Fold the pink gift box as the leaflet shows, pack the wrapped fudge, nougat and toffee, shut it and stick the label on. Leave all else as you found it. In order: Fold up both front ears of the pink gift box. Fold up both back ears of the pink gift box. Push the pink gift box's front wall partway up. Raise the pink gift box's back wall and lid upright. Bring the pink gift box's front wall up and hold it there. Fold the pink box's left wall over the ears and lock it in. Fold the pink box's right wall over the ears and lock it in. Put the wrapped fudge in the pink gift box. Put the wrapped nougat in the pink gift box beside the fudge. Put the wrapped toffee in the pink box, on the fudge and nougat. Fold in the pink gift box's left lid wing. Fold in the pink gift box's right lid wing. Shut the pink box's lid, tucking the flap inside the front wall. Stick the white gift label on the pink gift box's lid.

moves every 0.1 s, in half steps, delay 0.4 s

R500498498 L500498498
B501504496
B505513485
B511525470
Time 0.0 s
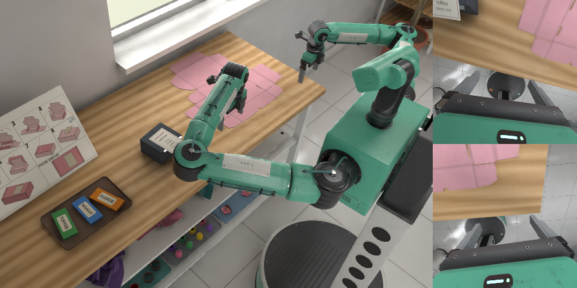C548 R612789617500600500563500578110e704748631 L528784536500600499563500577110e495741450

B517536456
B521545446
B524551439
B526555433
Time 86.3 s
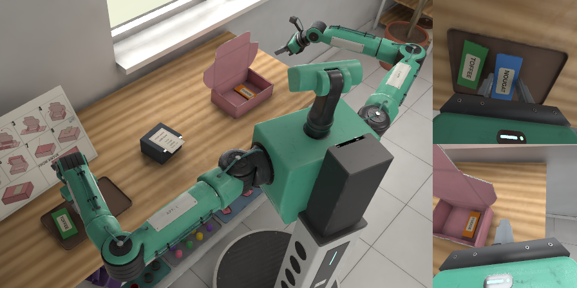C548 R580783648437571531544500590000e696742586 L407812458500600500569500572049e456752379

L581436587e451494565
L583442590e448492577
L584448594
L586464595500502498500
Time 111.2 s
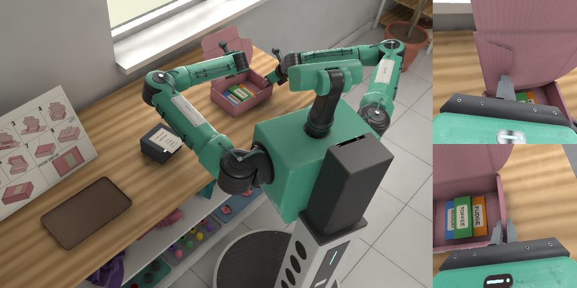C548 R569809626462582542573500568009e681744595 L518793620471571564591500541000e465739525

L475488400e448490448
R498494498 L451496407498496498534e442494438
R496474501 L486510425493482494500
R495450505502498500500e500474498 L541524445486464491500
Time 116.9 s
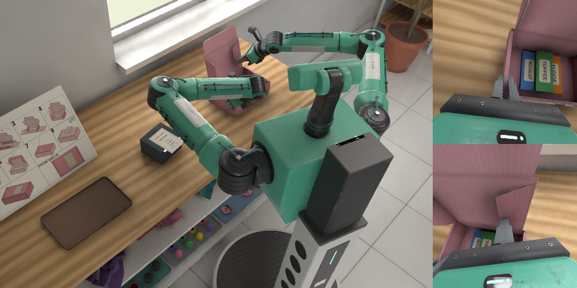C548 R538790637436571531544500590000e662738600 L529811586459582541571500571009e468747528

R549430509530482466500
R519396478543472452540
R498390471546466449540e464418496
R477396473540456449534e445418500
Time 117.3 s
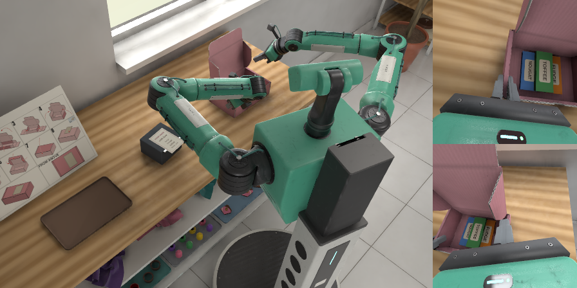C548 R559787641437571532544498590000e680738595 L530811586459582541571500570009e468747528

R458402476527446453500e429430505
R441412479519440453500e412442507
R428418482516436454500e398446506 L500498498
R414438489515442460500e386458508
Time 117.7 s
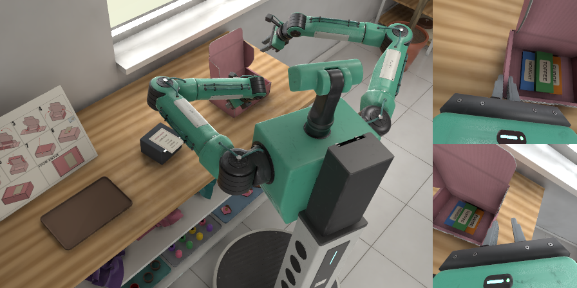C548 R562767638454578543516460590040e679726592 L529811586460582541571500570009e468747528

R396460500512454472500e373474509
R396484506508470481500e380492506
R414496508505480489500e399502502
R444500504503488495500
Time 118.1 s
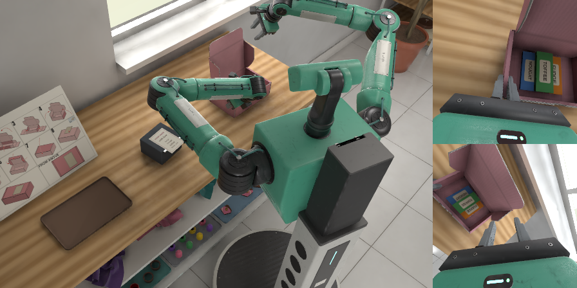C548 R549749634464586536462451578042e662712593 L530811586460582541571500570009e468747528

R477500501504494499500
hold
hold
hold
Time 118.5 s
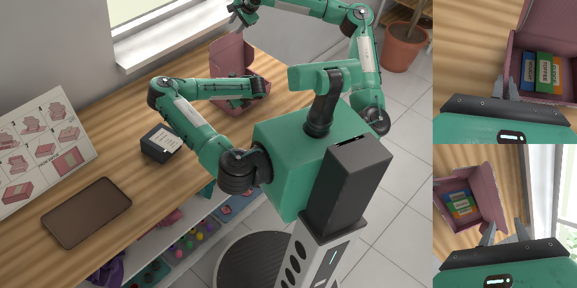C548 R528746635468589533440454565042e638708594 L529811586460582541571500570009e468747528

hold
hold
R502498498
hold
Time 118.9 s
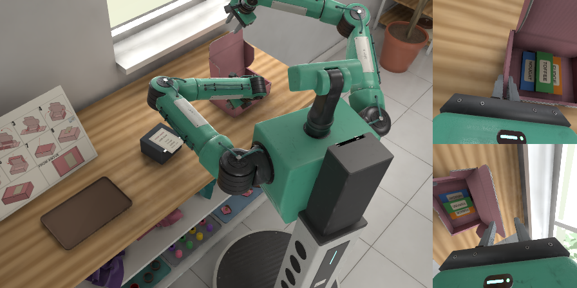C548 R527746636467588534439453563042e635708594 L530811586460582541571500570009e468747528

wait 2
R487512503
R478530507500498500500
R483550502502498502500
R497560495508498508500e514522511
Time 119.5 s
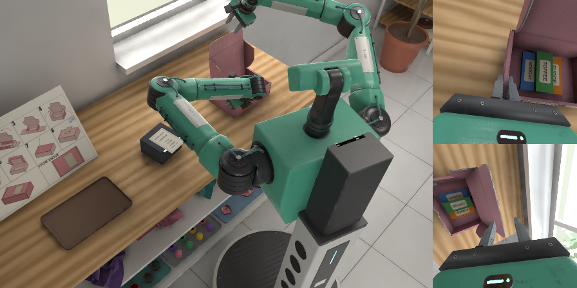C548 R527746636467588534439453563042e635708594 L530811586460582541571500570009e468747528

R505548497522500519500e541518511
R507526497534500532478e559516509
R521512478540500540500e580506501
R538504457542500542500e591510497
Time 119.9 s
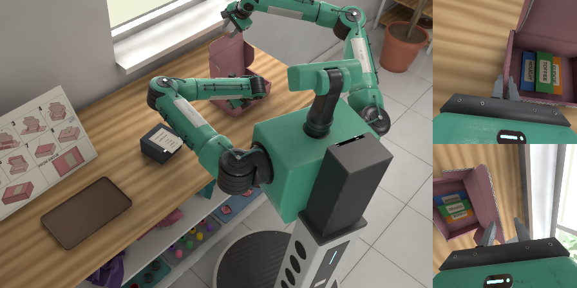C548 R524755637466587535439452562042e633712595 L529811586460582541571500570009e468747528

R546512449540498540490
R528524467540498540500
R505530489540498540494
R497528497535500536494
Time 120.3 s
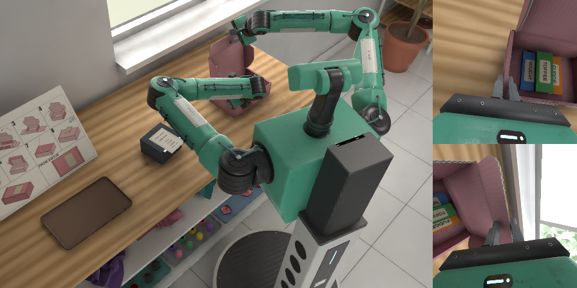C548 R527759634447565555454424546024e646713596 L530811586460582541571500570009e468747528

R497516497522500521500
R499498494
R499490494
R499492496
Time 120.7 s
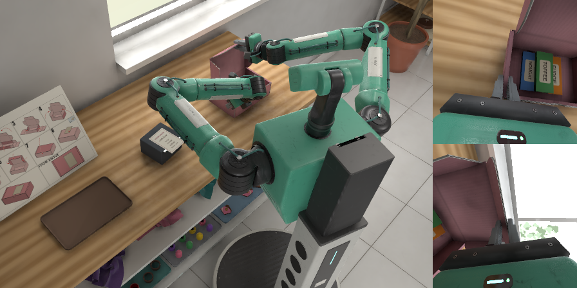C548 R532762629432527568480404519013e660727599 L530811586460582541571500570009e468747528

hold
R498498498500500500500 L500498498500500500500
hold
hold
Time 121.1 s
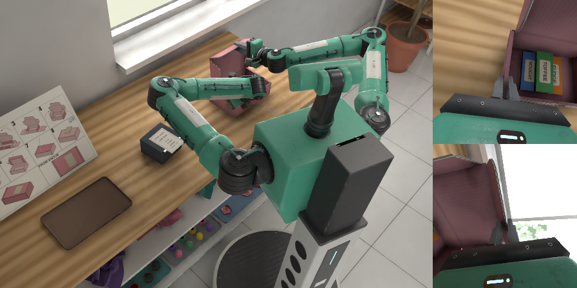C548 R533762628431519570487402513013e662735600 L530811586460582541571500570009e468747528

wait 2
R500496498
R505476495
R510454490500502500527
R521448478
R527452469502500500500e527470488
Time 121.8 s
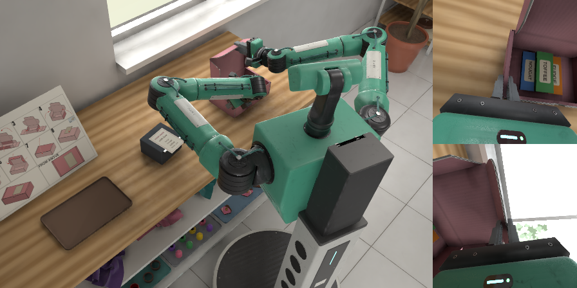C548 R533762628431519569487402513013e662735600 L530811586459582540571501571009e468747528

R522452476 L498498498
R511446488
R501464496
hold
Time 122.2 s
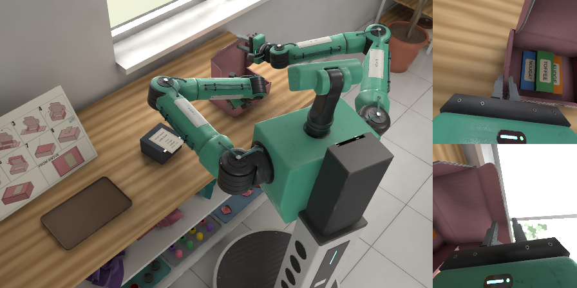C548 R535755625431519570487402514040e665731599 L530811586460582540571500570009e468747528

hold
hold
R461500537
R430504569500498500500e433506518
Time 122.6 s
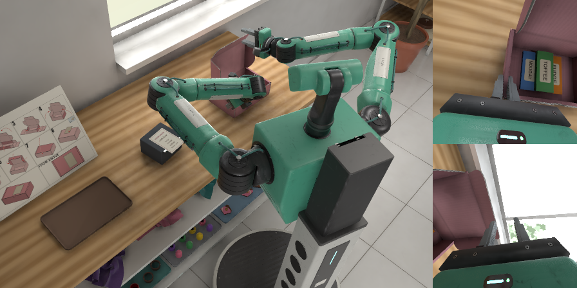C548 R538746622431519570486402513040e668725596 L530811586460582540571500570009e468747528

R449516546
R494526501
R526536473
R532546468
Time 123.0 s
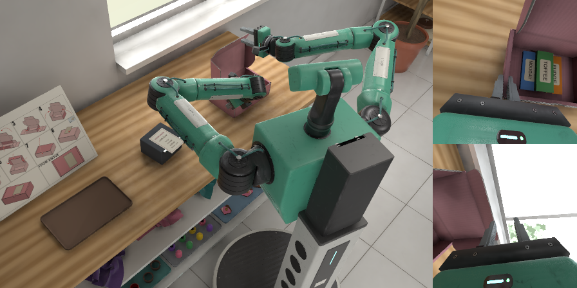C548 R536746626431519570487402513040e665725597 L530811586460582540571500571009e468747528

R519550480493500492500
R508550492485500482500e498486498
R503542497473500472500e481452492
R505538497462502461504
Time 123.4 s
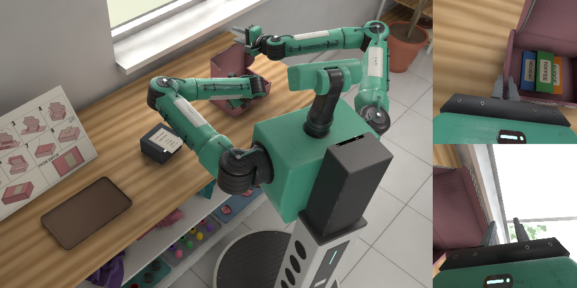C548 R531751629430519569486402513039e662729599 L529811586460582540571500571009e468747528

R507536495455502455500
R512538490455500453504 L498496498502500500521
R518542483457500454500
R523546478460500456496 L501494496
